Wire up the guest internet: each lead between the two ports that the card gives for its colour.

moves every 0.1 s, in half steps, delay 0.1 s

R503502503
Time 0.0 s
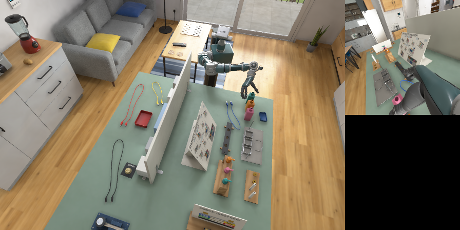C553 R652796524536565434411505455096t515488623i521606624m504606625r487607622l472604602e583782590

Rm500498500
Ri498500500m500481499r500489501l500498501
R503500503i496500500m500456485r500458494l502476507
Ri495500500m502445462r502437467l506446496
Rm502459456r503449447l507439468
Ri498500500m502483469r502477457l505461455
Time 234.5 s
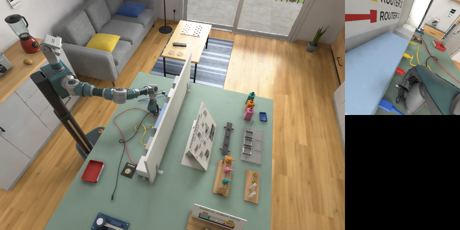C553 R465850518526596491469499405001t519534607i519556608m506545562r490543555l478543550e403769498

R502498496502486496500
R504500496503484497500
R506500495503486497500
R504498496
R503498497
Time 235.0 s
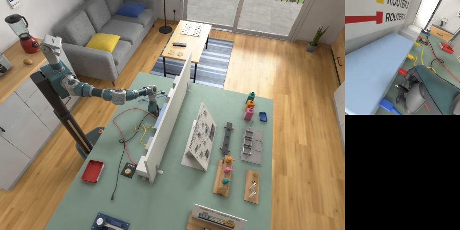C553 R466850517529596496479502402001t519534607i519556608m506545563r490543555l478543550e402769494

hold
hold
hold
R497496500
R500496500
R503496497
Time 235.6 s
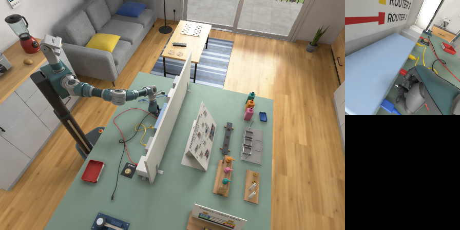C553 R467850517529596496480502402001t519534607i519556608m506545563r490543555l478543550e402769494

R506496497
R506498497
R506498497
R506498497
R509496497t502513493i502489493r500500501l501499501
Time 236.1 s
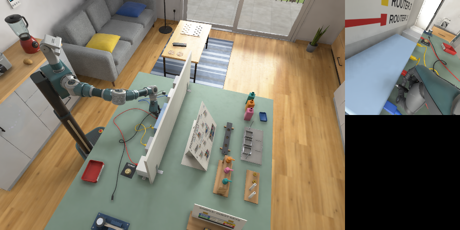C553 R469850516529596496480502402001t519534607i519556608m506545563r490543555l478543550e402769495

R507498499t502515492i502487491
R507498499t502517491i503485490
Rt503519489i504483489
Rt504520488i504481487
Rt504521487i504481486
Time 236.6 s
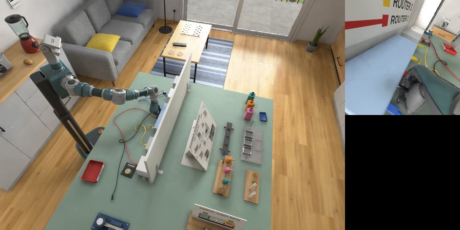C553 R470850516529596496480502402001t518534607i519556608m506545563r490543556l478542551e403769496

R501496499
hold
hold
R501498499
R501500499
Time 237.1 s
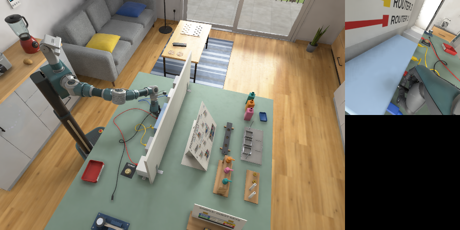C553 R470850516529596496480502402001t518535607i519556608m506545563r490543556l478542551e403769496

R500502497
R500502497
R500502497501500499500
hold
hold
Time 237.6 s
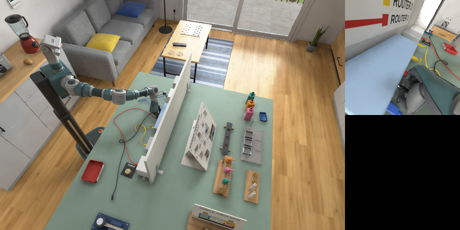C553 R470850516529595497480503402001t518535607i519556608m506545563r490543556l478542551e403769495

R493500501
R484500504
R477500505
R476498506t503520488i504482488r500500499
R481496504t503515491i503486491m500500499l500501499
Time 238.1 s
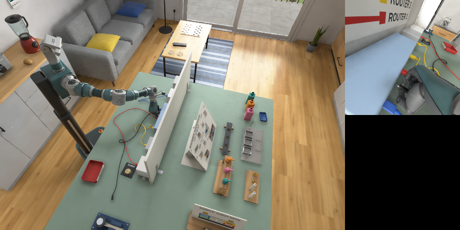C553 R467851517530595497480503402001t518535607i519556608m506545563r490543556l478542551e402769493

Rt503511494i502490494r500501498
Rt502510494i502491494r500500499
Rt501510495
Rm500500501
R500498500499500499500
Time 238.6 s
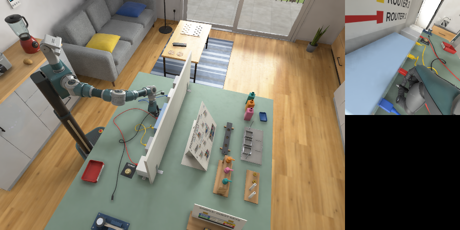C553 R466850517530595497480503402001t519534607i519556608m506545562r490543555l478543550e402769493

R501498499496500496500
R501498499496502493500
R501496499496502493500
hold
hold
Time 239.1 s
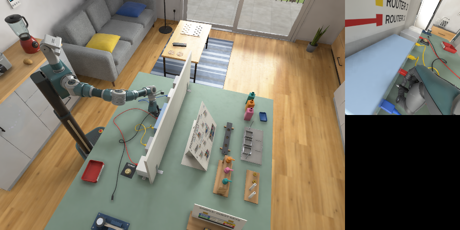C553 R468850516533594494479501402001t519534607i519556608m506545563r490543555l478543550e402769494

hold
R497500500
R499500499
R503500497
R506498497
R507498496
